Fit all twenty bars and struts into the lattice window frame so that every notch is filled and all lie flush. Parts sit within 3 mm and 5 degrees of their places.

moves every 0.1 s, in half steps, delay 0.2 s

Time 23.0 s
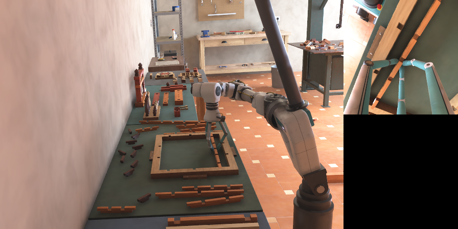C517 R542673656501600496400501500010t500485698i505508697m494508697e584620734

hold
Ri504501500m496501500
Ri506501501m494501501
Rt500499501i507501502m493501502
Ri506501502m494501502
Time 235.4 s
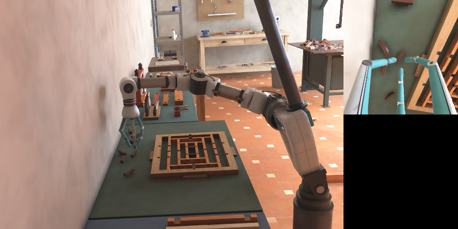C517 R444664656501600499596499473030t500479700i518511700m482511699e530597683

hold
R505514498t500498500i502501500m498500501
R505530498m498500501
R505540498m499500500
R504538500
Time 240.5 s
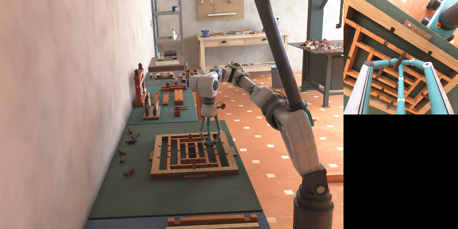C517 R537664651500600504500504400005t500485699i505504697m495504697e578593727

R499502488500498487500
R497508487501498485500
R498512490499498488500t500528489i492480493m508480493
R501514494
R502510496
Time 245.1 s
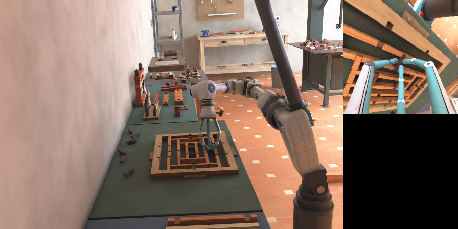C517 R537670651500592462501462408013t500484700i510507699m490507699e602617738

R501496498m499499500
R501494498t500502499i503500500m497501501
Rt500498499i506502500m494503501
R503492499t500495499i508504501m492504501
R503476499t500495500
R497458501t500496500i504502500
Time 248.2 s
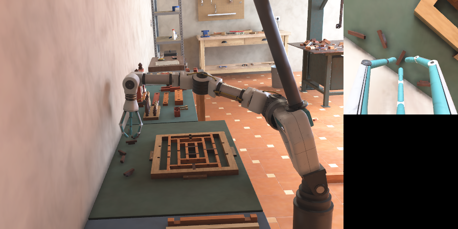C517 R435665697489599510510511401030t500478699i519510699m482511700e534598692

hold
R504496497
hold
R504504497502498501500t500499500i501501500m498501500
R505520498502492501500
R507534499503490499500
R507540499
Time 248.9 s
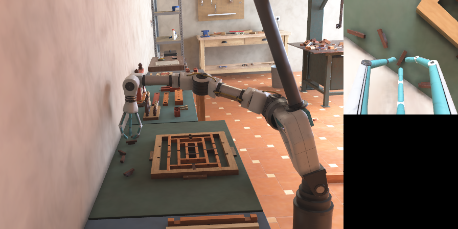C517 R435667697488599511512512401032t500477699i519511699m480511700e535599693

R505532498500496500500
hold
hold
hold
R504498497
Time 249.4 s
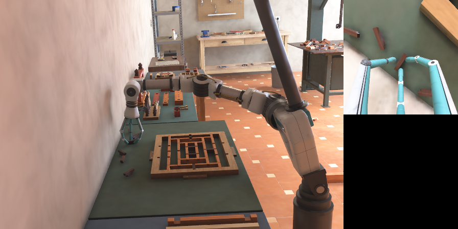C517 R435673697488599510515512402033t500477699i520511699m480512700e535601694

hold
Rt500503500i498499500m503498500
Rt500508500i493496500m508495500
Rt500512500i490494500m511494500
Rt500510500i490495500m505497500
Rt500506498i493496498m508495497
Rt500514493i485490492m517489491
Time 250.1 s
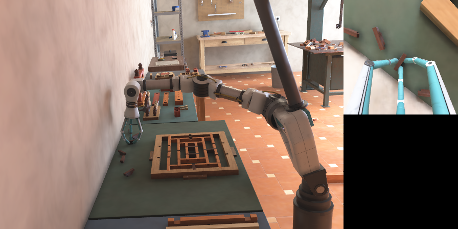C517 R435673697488599510515512402015t500486700i512508700m488508700e535601695

Rt500522490i477483487m527482486
Rt500522490i481484489m520484489
Rt500523491i480485489m521484489
Rm520484489
R504494497t500522492
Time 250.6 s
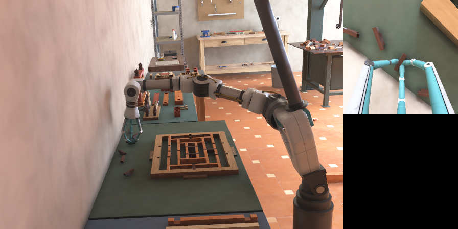C517 R435673697488599510515512402006t500487698i505506696m497507696e535601695

R504478497
R506458496
R511436492
R523424485500502500500
R550428467498504499500
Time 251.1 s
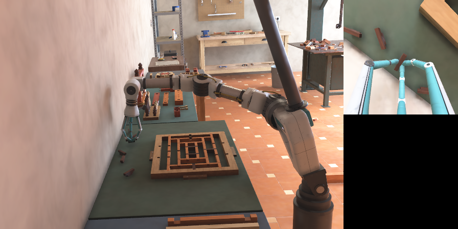C517 R436668697487599510515512402006t500487698i505507696m497507696e536599694

R579444451496508500500e553456550
R602466437494510499500
R614482430494512499500
R618494428494512499500
R618498428494512499500
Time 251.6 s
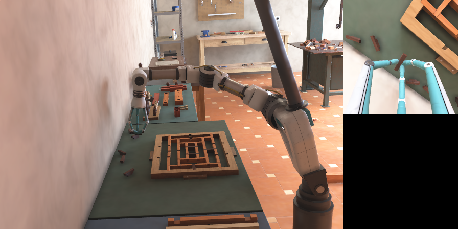C517 R451658688487599509510510401006t500487698i505507696m497507696e547590704

R615500429494510499500
R609502432495510497500
R594512440495510497500
R576518451495508497500e528506523
R553526466m519482489
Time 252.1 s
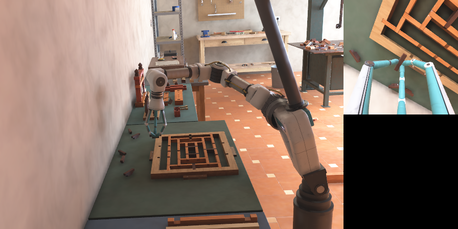C517 R472659675488599507503507400006t500487698i505507696m497507696e558589714

R533528479496502498500
R517520489
R507512495
hold
hold
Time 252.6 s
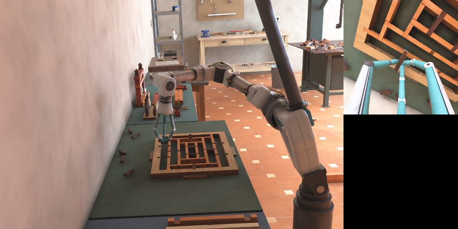C517 R481664669489599505500505400006t500487698i505506696m497507696e562590717

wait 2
R503506495500504509500
R505514491501506516500
R506516492501506516500
R505512496
R505506498
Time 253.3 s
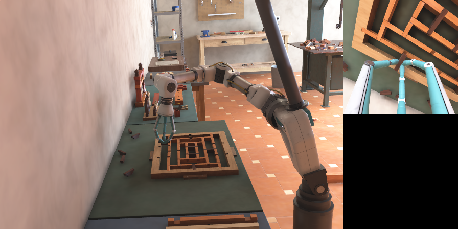C517 R481665669485599505498504400006t500487698i505506696m497507696e563591718

R505504498
R505504498
R504506497
R501510498
R501510498
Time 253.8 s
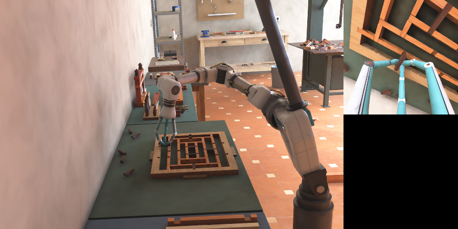C517 R481668668481598505496504400006t500487698i505506696m497507696e565592720

R500506500
R499502502
R500498504
R500498504498500499500
R501498503499504497500
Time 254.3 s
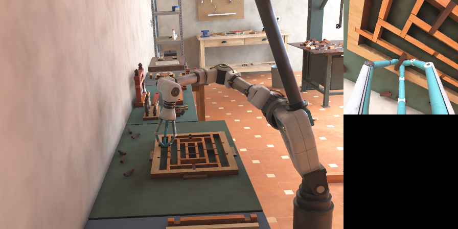C517 R481670668481598505496504400006t500487698i505506696m497507696e564593720

R502500501501506494500
R503500499501502494500
R504502497500496496500t500521492m518480489
R505500496499492497500
R503500495501490498500
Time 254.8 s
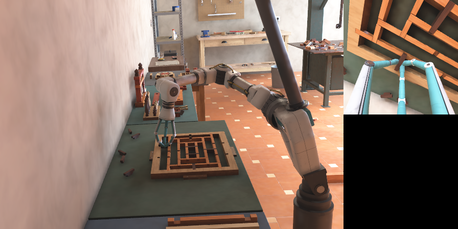C517 R481670669484599505495504400006t500488698i505507696m497507696e563593719

R500500496500494496500
R499502497501498494500
R498504499501504494500
R498506499500506496500
Rt500522492m520484489
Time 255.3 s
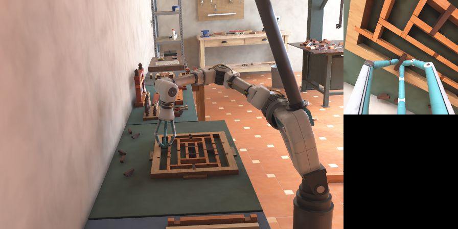C517 R481671669487599504499504400006t500487698i504506696m496506697e562593719

hold
hold
Rt500519494i484487492m516486492
Rt500513496i490490495m510489495
Rt500510497i495493497m505492497
